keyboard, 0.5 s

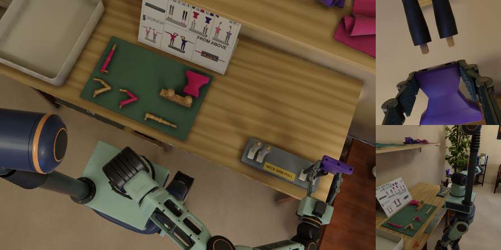R 495 1266 187, 41 6 91, -91 -1 41, 65. Base. Camera 1481, 0 96 27, 100 0 0

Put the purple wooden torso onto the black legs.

> a11 f16 k1 x10
